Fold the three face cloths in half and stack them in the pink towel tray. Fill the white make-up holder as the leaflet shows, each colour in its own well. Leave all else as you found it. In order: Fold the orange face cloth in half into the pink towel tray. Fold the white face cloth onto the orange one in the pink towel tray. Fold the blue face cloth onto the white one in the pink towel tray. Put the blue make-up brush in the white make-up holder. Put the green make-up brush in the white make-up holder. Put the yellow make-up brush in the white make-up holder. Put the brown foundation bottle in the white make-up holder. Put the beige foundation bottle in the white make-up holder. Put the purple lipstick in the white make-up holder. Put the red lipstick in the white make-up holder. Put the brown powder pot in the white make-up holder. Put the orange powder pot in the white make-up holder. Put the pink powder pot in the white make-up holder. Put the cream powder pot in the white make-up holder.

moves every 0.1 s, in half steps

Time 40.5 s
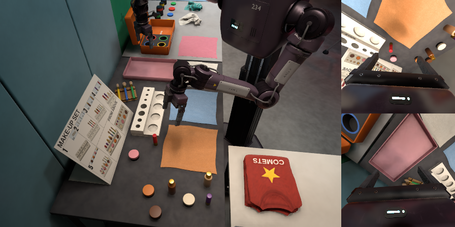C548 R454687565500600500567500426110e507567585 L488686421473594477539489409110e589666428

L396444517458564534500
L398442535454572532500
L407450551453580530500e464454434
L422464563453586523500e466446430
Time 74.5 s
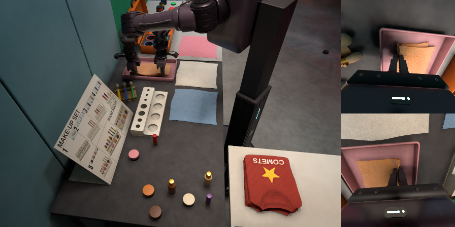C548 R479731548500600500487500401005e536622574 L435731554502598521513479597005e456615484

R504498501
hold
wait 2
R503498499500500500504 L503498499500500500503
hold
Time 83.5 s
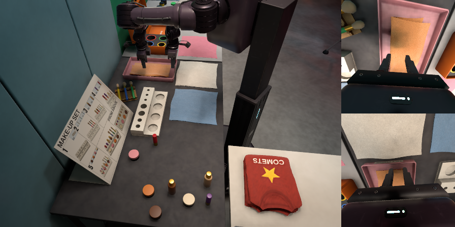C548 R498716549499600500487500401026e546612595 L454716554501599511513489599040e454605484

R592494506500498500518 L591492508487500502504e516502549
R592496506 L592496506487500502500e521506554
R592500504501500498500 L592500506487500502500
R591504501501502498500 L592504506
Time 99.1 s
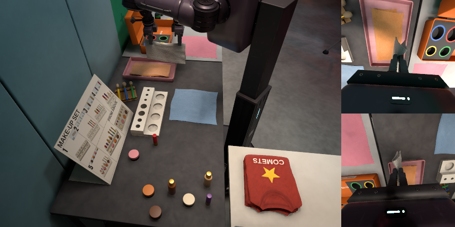C548 R504691567501600500486500401005e557591607 L461691574502600509514491599005e459593498

R437500520501498503500e470500476 L437500520
R439498520 L438498518504498499500
R443498522 L443498517504498499500
R451498516500500500500 L452498515504500499500
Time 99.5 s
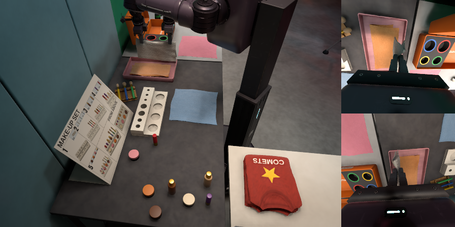C548 R490691572500600500487500401005e551592602 L446691578502599512513488598004e461596501

R464500512 L464498512504500501500
R476498508 L476498508
R488498504 L488498504502498501500
R497498501 L496496501
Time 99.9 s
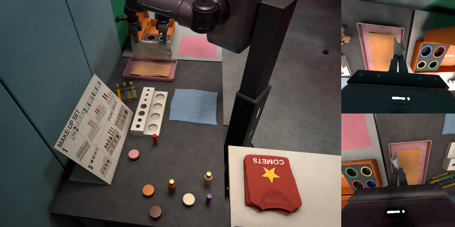C548 R483691574501600500487500401005e547593598 L440691581502599514513486598004e462597503

hold
L503498499500500500500
R502500501
hold
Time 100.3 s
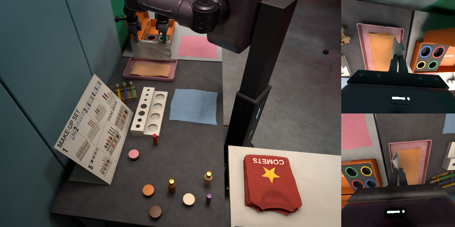C548 R483691575501600500487500401005e547593598 L440691581502599514513486598004e462597504

L503498497
hold
R505498498
R506498500
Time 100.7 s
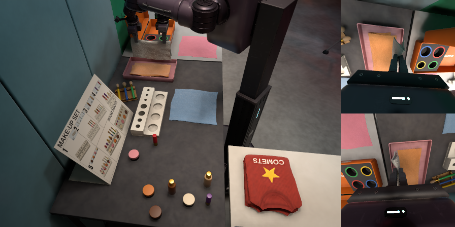C548 R483691575501600500487500401005e547593598 L440691581502599514513486598004e462597503

hold
hold
R503498499
hold
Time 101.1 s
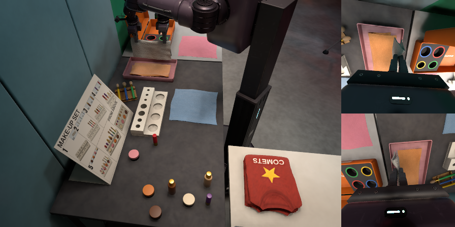C548 R483691575500600500487500401005e547593598 L440691581502599514513486598004e462597503

hold
hold
hold
hold
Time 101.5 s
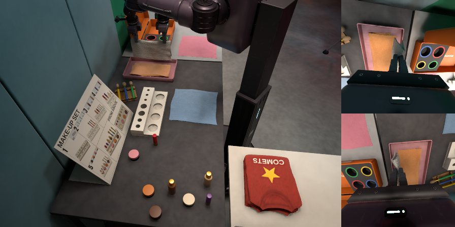C548 R483691575501600500487500401005e547593598 L440691581502599514513486598004e462597503

hold
hold
hold
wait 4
R504500499 L503500499
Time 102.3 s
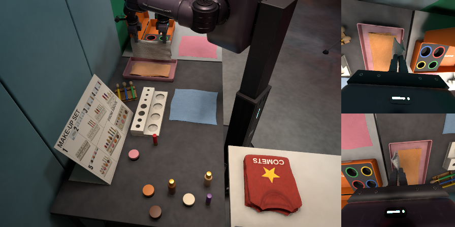C548 R483691575500600500487500401005e547593598 L440691581502599514513486598004e462597503

R504504501 L503504499
R503508503 L502510501
R501512504 L502516501
R499518508 L499524502
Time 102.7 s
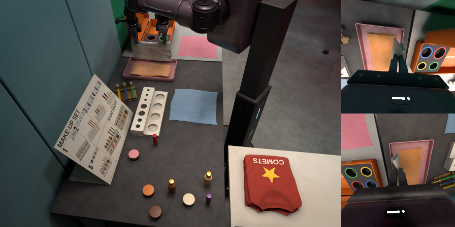C548 R483693576501600500487500401005e547594598 L439694581502599514513486598004e463598505

R500522511 L499528502
R501524509 L499528502
R502524505 L501528498
R500524500 L501526496
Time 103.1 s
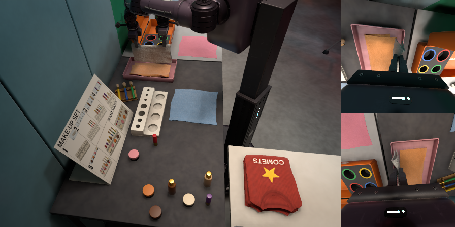C548 R482699578501600500487500401005e546597598 L439701582502599514513486598004e465603507

R501522492 L501526492
R501520485 L501522485
R501518481 L501516481502500501500
R500516477e489510483 L500514477
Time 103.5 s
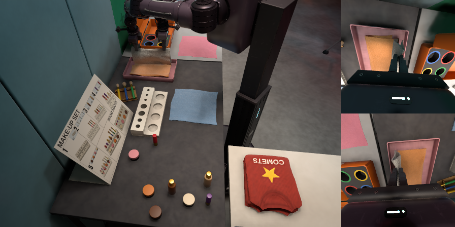C548 R482704574501600500487500401005e545601596 L438706579502599514513485598004e464605505

R501514475e487508483 L500512477
R501514475e489510483 L500512477503500499500
R500514477 L500512477
R500514477 L500512477
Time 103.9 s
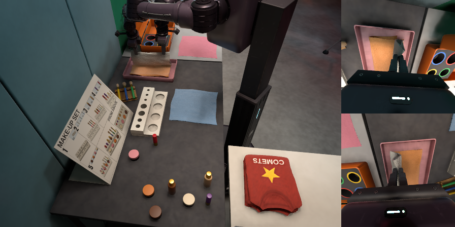C548 R481708569501600500487500401005e542602593 L438709574503599515513484598004e461606500

R500514477 L500512477502500501500
R500516477 L502514477
R502516477 L500514477
R501516479 L500514477
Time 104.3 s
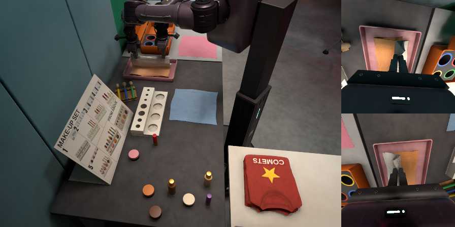C548 R481711564501600500487500401005e540605590 L437713569502599516513484598004e458607496

R499516478499498502500 L501514479502500501500
R502516477 L501514479
R501516479 L499514478503500499500
R501516479 L499516478
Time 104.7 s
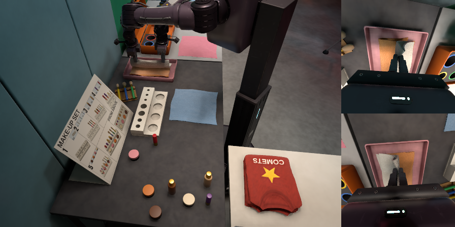C548 R480715559500600500488500401005e539608587 L436717564503598517513482598004e457609491

R501518479 L501516481
R501518479 L501514481502500501500
R501516479 L499514478
R501518479 L501516479502500501500
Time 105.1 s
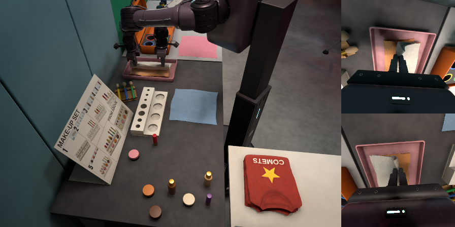C548 R479720554500600500488500401005e537612583 L436721560503598518513481597004e456610488

R501518479 L501516481
R501518481 L500516483502500501500
R500518483 L501514485
R501516485 L501514485503498499500
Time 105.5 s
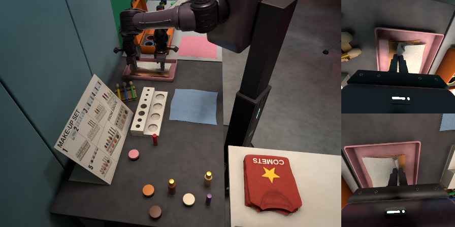C548 R479724550500600500488500401005e536615579 L435725556503598519513481597004e455612485

R503514486 L501514485
R503516486 L500514487502500501500
R502516490 L500514487
R503512491 L502512490
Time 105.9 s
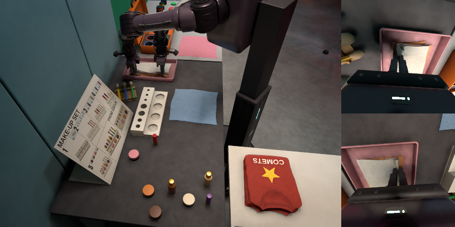C548 R478728548500600500488500401005e535618575 L435728553503598520513480597004e455614483

R503508492 L503508492502500501500
R504506495 L502504494
R503504497e501514492 L501502496
hold
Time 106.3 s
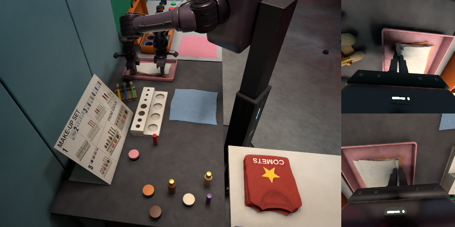C548 R478730547500600500488500401005e535620574 L435730553503598521513479597004e455615482

hold
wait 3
L504498499
hold
L504498501
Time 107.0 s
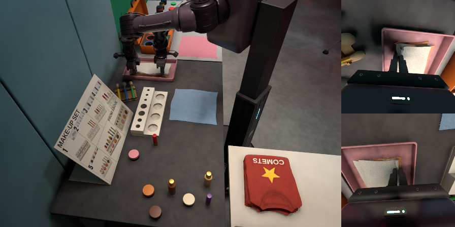C548 R478730547500600500488500401005e535621574 L435730553503598521513479597004e455615482

Le503496516
hold
hold
hold
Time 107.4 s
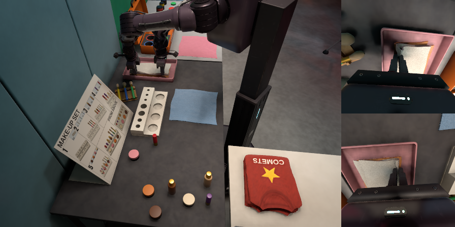C548 R478730547500600500488500401005e535620574 L435730553503598521513479597004e455614483

R504498499500500500504 L503498497500500500510
L503498499500500500504
R504498501500500500511 L503498499500500500512
hold
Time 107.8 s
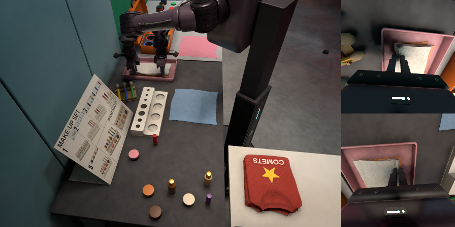C548 R478730547500600500488500401006e535620574 L435730553503598521513479597007e455614483

hold
hold
hold
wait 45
R503498499500500500510 L502498501500500500510
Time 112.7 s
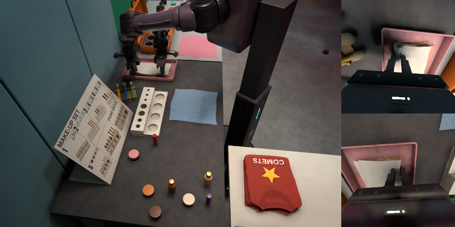C548 R478730547500600500488500401016e535620574 L435730553503598521513479597016e455614483

hold
L504498499
hold
hold
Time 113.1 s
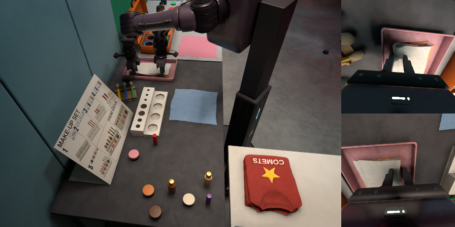C548 R478730547500600500488500401026e535621574 L435730553503598521513479597026e455614483

hold
L503496499
R504490499 L501488496
R504482499 L501480496
R503476499 L502476494
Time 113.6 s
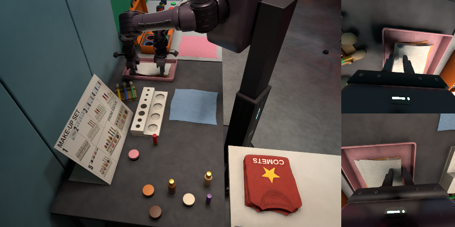C548 R478728547500600500488500401026e535619575 L435728552503598521513479597026e454613482

R503474499 L504474495
R504468499 L504468495
R506464500 L504462495
R506462500 L504460499
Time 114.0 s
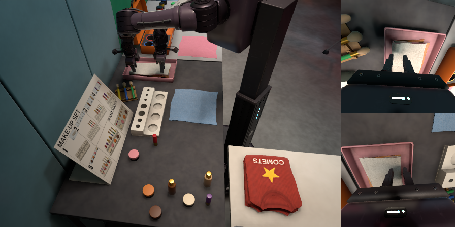C548 R479721546500600500488500401026e536616578 L435721551503598521513479597026e453609478

R508464503 L507464498
R506474500 L506474500
R506484500 L504484499
L504490499
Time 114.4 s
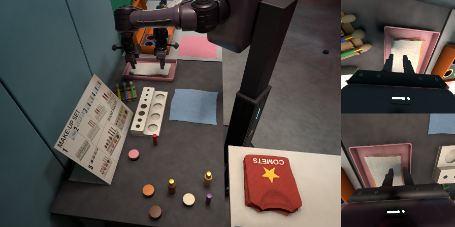C548 R479715547500600500488500401026e536613581 L436715551503598521513479597026e452606476

L504496499
hold
hold
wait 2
R511498500500498500500 L512498496497498501500
